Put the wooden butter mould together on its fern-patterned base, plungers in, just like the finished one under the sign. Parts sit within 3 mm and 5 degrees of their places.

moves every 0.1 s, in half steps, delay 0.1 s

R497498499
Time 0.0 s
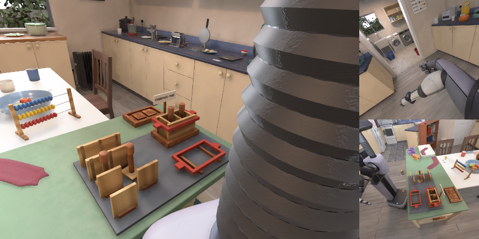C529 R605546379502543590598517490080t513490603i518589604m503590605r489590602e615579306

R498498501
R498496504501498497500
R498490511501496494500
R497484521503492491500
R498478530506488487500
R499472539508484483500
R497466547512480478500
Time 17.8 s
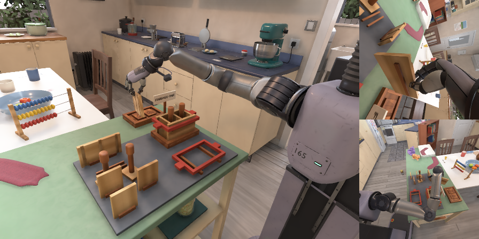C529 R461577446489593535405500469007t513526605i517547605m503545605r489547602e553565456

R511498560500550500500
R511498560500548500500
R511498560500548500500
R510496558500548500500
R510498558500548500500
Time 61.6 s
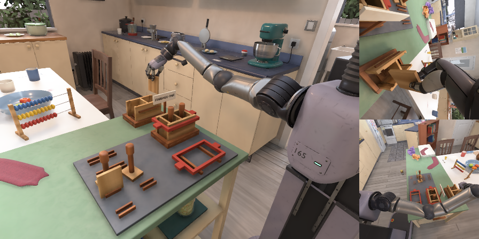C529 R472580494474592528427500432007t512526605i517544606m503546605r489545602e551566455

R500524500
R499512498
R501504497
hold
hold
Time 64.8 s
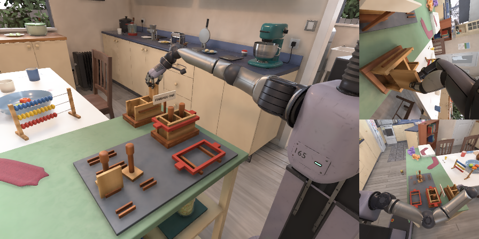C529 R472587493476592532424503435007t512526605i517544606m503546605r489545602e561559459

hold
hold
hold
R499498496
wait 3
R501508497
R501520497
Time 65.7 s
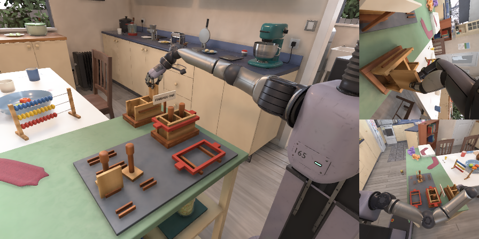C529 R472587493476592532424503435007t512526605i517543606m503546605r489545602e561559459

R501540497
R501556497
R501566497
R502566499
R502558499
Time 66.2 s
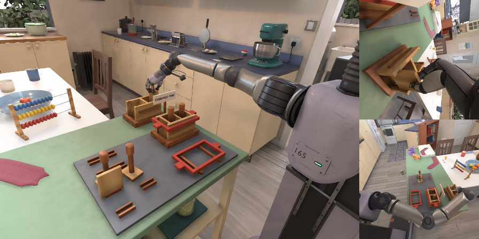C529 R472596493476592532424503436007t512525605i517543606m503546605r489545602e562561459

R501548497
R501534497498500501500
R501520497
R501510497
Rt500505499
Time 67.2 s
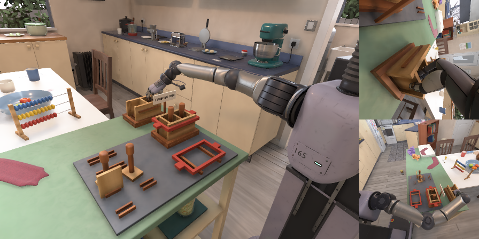C529 R472607493476592531424502435010t512524605i517545606m503548604r489546602e563563459

Rt501493500i499514500m500509501r500512500
Rt501497500i500513500
Rt501499500
Rt500502500i501503499
Rm500501500
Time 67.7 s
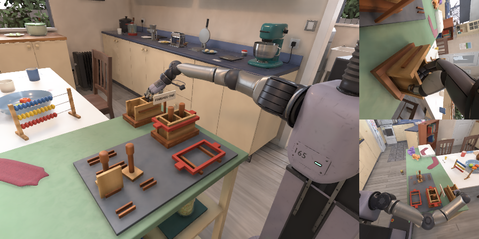C529 R472606493476592531424502435026t513519605i517559606m503557605r489559602e563563459

R501492497t500501500
R501482497
R499460496
R500434493500498500500
R496412476500490500500
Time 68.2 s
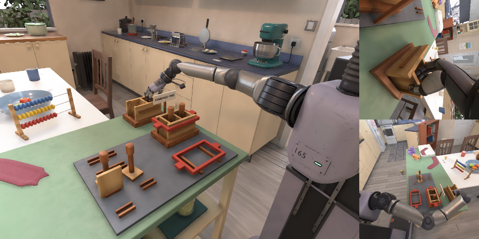C529 R472603493476592531424502435025t513520605i518558605m503558605r489559602e563562459

R495400453502478499500
R492404422502466499500
R491422398500460500500
R489444378501456502500
R488466369501452502500
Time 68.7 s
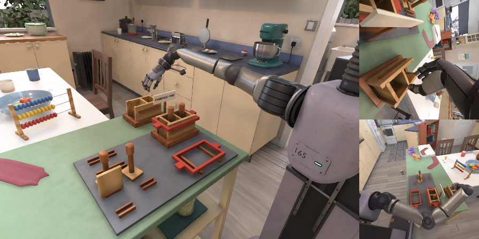C529 R470584480470592526438502422025t513520605i518558605m503558605r489559602e562558460

R487480363500452500500
R485490361498452501500
R485496361498452501500
R485498361498452501500
R485500361498452501500
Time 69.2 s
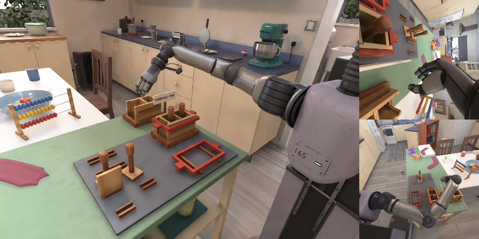C529 R467581451462591514468502405025t513520605i518558605m503558605r489559602e559558459

R485500361498450501500
R485500361500452500500
R485498361500452500500
R485498361498452501500
R485498361498452501500
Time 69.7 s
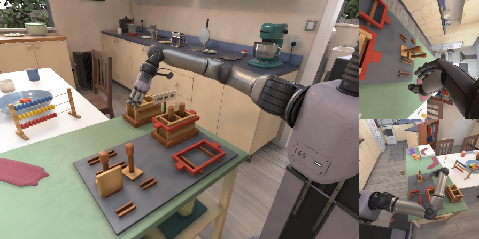C529 R464581421459591500503502400025t513520605i518558605m503558605r489559602e548556455

R484500362498452501500
R484500362498452501500
R484500362498452501500
R485502361498452501500
R485508364498452501500
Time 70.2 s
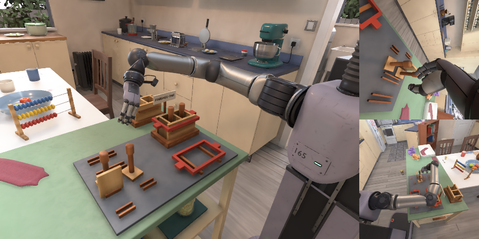C529 R461581392461591485538501407025t513520605i518558605m503558605r489559602e531551445

R484514367498454501500
R488524379500460500500
R490536397500468500500
R494540425498478501500
R496542454
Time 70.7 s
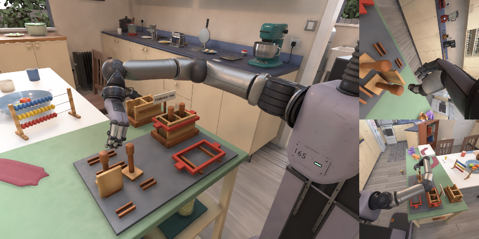C529 R458586366468591474563500423025t513520605i518558605m503558605r489559602e518548430

R500536478
R502524492
R502512496
hold
hold
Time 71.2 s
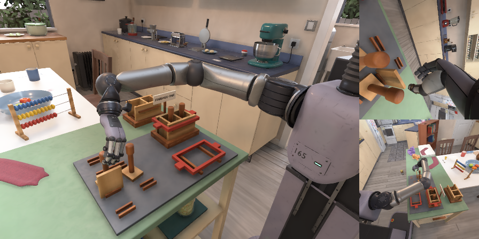C529 R457592362468591472566500425025t513520605i518558605m503558605r489559602e516550428

hold
hold
hold
R503498501
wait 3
R503508501
R504522502
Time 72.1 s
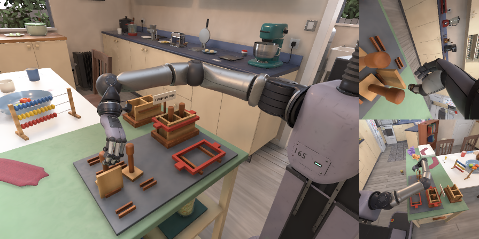C529 R457592362468591472566500425025t513520605i518558605m503558605r489559602e516550428

R504544502
R503560501
R502564499e496524498
R502556499t500505500i500496500m500495500r500495500e497522495
R502542499e499518496
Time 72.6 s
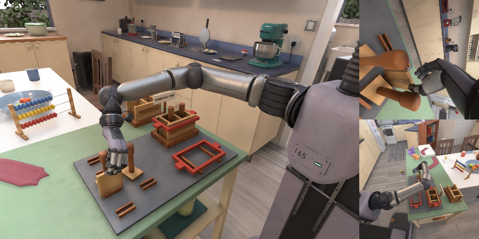C529 R458604362468591472566500425024t513521605i518558605m503557605r489558602e516553428

R503528501i500495500e499512498
R502514499501498502500t500504499i500498500m500499499
R502506499t500501500i500499500
hold
Rt500503500i500496500m500496500r500495500
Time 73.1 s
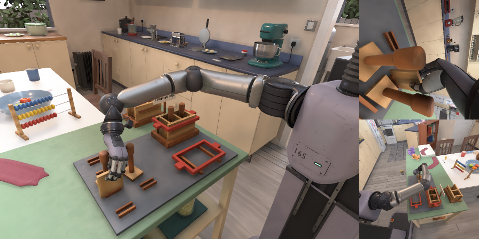C529 R458608362468591472567501425015t513526605i518554605m503554605r489554602e516555428

Rt500505500i500495500r500494500
Rt500505500i500495500r500494500
Rt500505500i500495500m500496500r500494500
Rt500500499i500495500m500496501r500498500
Ri500499500m500496501
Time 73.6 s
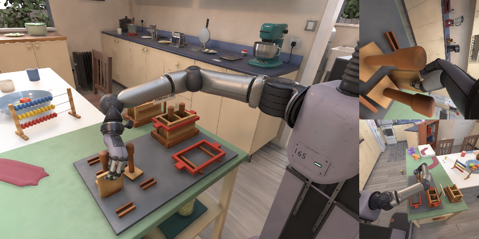C529 R458608362468591472567501425007t513529605i518548606m503548605r489547603e516555428

Rt500503499i500499499m500499500r500498499
Rt500507499i500498499
Ri500497499m500501499
Rt500506499
hold
R503494498
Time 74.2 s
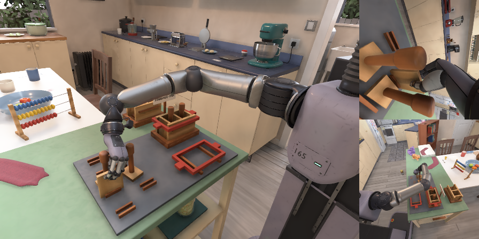C529 R458608363468591472567501425006t513529605i518548606m503548605r489547603e516555428

R502484499
R502468499
R502448499
R503422498
R503396501
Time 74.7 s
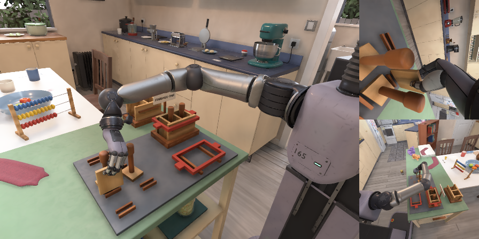C529 R458600362468591472567501425006t513529605i518548606m503548605r489547603e516552428

R502378503500504500500
R501370509500510500500
R502376525500522500500
R502390547500532500500
R501416574500540500500
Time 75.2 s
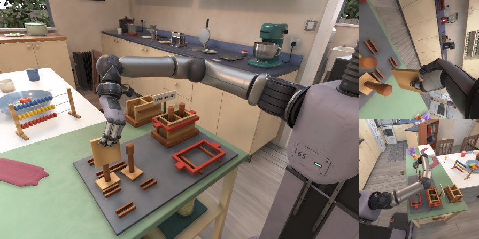C529 R457575366465591476558501419006t513529605i518548606m503548605r489547603e519545431

R499446594500544500500
R496472608500546500500
R495488613500548500500
R495496616500548500500
R496498615500546500500
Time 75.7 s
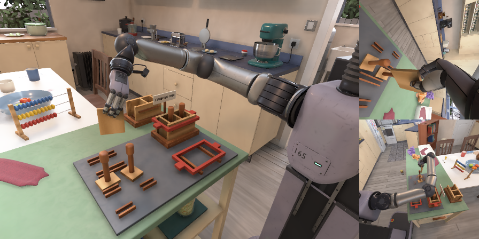C529 R456568386460591487532501405006t513529605i518548606m503548605r489547603e527546441

R496498618500546500500
R495498616502546499500
R495498616502548499500
R496498615500548500500
R495498616500548500500
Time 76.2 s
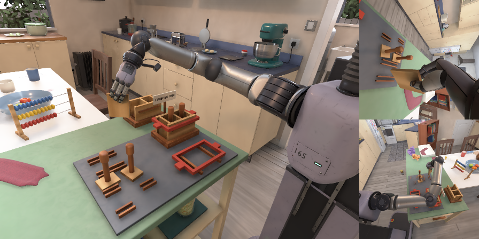C529 R454568414458591503494500400006t513529605i518548606m503548605r489547603e539553451

R495498616500546500500
R495500616500546500500e527508516
R495500616500546500500
R495498616500548500500
R493498617502548499500
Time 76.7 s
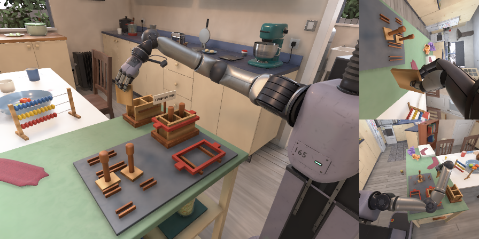C529 R453569440462591516461500408006t513529605i518548606m503548605r489547603e545555454

R492498615502548499500
R492500615503546501500
R493508613501544502500
R493520610501542502500
R495538591500534500500
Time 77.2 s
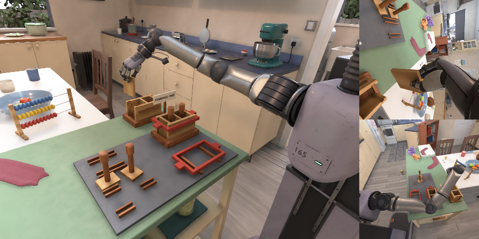C529 R451570465469591528433500426006t513529605i518548606m503548605r489547603e545555454

R498558559
R500564529502510499500
R501558509
R501542502501502502500
R501524497
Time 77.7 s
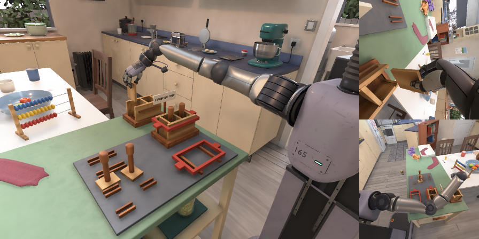C529 R451582473472591531426500433006t513529605i518548606m503548605r489547603e547557455

R501512497
hold
hold
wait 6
R502500496502496499500
R504502495502492496500
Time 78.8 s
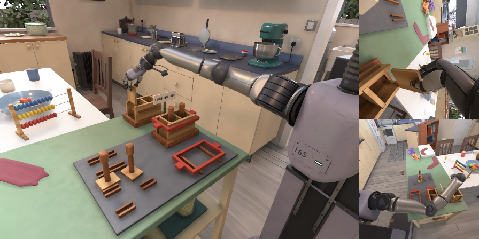C529 R451584473472591531426500433006t513529605i518548606m503548605r489547603e547557455

R504504495504492495500
R502506496503494498500
R502508496
R502508499
R502510499
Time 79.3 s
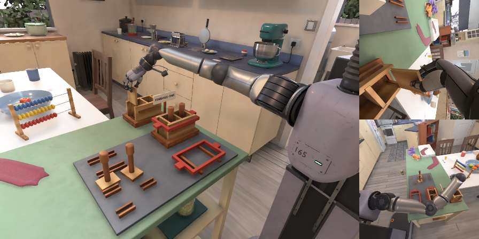C529 R451585473472591531429503429006t513529605i518548606m503548605r489547603e547557455

R502512499
R501510497
R501506497
hold
hold
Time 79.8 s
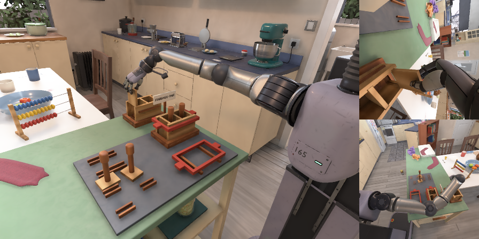C529 R451587473472591532429503429006t513529605i518548606m503548605r489547603e547558455

hold
R501508497
R501520497
R502540499
R503556498
R503566498
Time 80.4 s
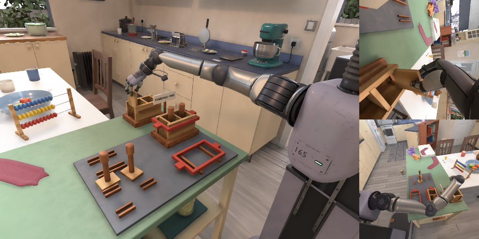C529 R451592473472591532429503430006t513529605i518548606m503548605r489547603e548558455

R501568497
R501560497
R502548499
R502534499
R502522499500498500500
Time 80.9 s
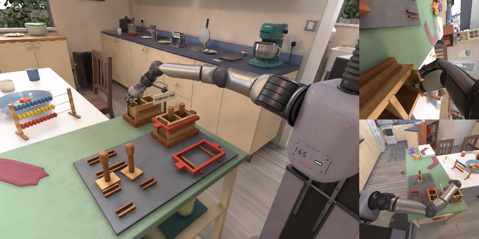C529 R451605473472591532429503429006t513529605i518548606m503548605r489547603e549560455

hold
Rt500504499i500498500
Rt500501500i500499500r500499500
R501498497t500499500i500501500m500501500r500501500
Rt500498500i500502500m500503500r500503500
Rt500497500i500504500m500504500r500504500
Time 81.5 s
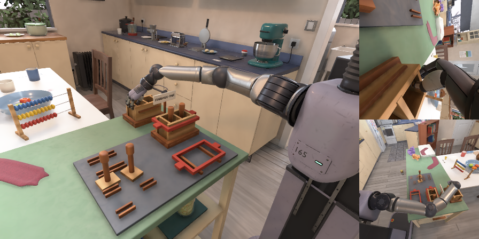C529 R451607473472591531430503429008t513528605i518549606m503549605r489547603e548560455

Rt500495500i500505500m500505500r500505500
Rt500492499i500509499m500508500r500510500
Rt500494499i500507499r501508500
hold
Rt500499500
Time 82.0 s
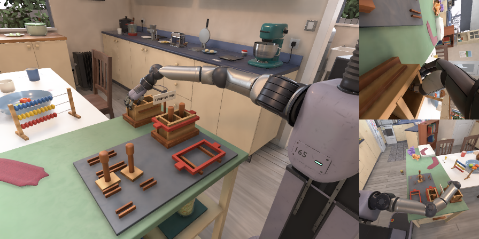C529 R451607473472591531430503429024t512521604i518557605m503558605r489557603e548560455

R501492497
R501482497
R502462496t500492500i500508500m500508500r500509500
R503438498t500484500i500516500m500515500r500514500
R510412493500494500500t500476500i500524500m500521500r500522500
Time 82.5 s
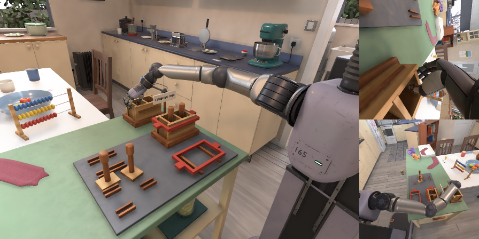C529 R451603473472591531430503429032t512517605i518562605m503562605r490562603e549559455

R518390488499486498500t501478499i500521500m500524500r500520500
R536380479499478498500t500483499r500516499
R555384467498472497500i499506499r500510499
R574400456498468497500i500503499r500506499
R590420444498464494500
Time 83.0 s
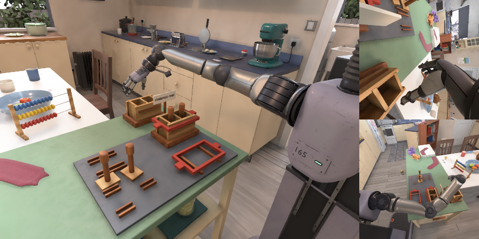C529 R456583470469591527438502422080t512491604i518586605m503588606r490587602e550559456

R603444435500464493500e559516517
R611464429501464490500i500501500e565522515
R615482427501464487500e568522513
R616490426500464486500e563522509
R615498424499466484500e558524505
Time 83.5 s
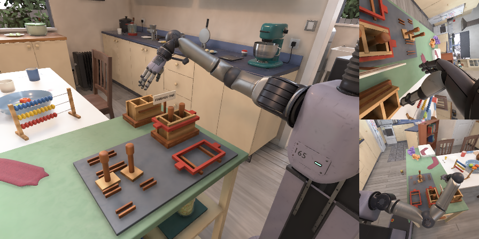C529 R479571455468593518462505408080t512490603i518589604m503589605r490590602e565563460

R615500424500466481500
R614500423501466480500
R614500423500464478500e553506501
R614500423499464477500e562486503
R614500423500464474500e562474503
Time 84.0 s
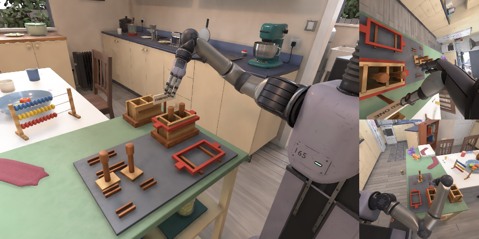C529 R504571440476596513487510401080t512490603i518589604m503589605r490590602e576566460

R613506421499466472500e555480500
R611514422500466471500
R608530424499466469500
R601548429498466468500
R590570436498466468500e545498492
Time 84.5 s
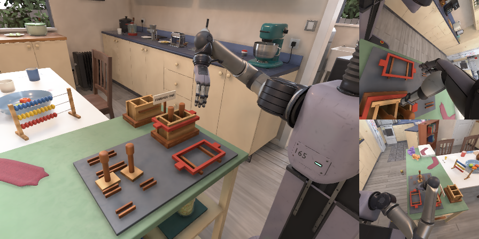C529 R528574425492599510513511401080t512490603i518589604m503589605r490590602e587565459

R576592445496466469500e542484491
R560608456496466469500e528468496
R543616467496466469500e505458504
R528614477498470475500e483468507
R516602485500478481500e475478509
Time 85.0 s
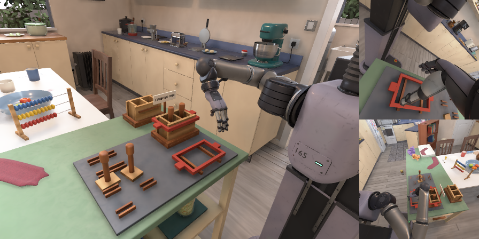C529 R542595416512599509539504408080t512490603i518589604m503589605r490590602e591559459

R509584492500486488500e478492507
R504562495
R502542496
R501524497
R501512497
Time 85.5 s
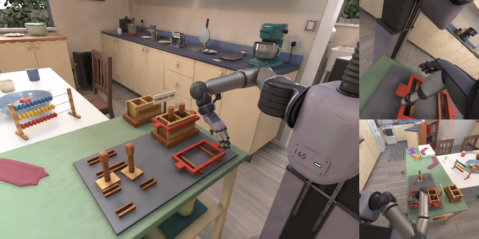C529 R544610414519598510547500411080t512490603i518589604m503589605r490590602e588558460

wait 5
R499500498
hold
hold
R497510495
R497520492
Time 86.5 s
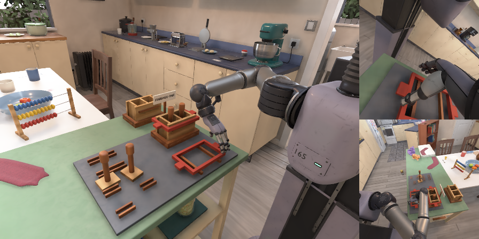C529 R544612414518598510547500411080t512490603i518589604m503589605r490590602e588558460

R497534492
R498540497500502500500t500503501i500497501m500497500r500497500
R498536497
R499526498r500497500
R501514497
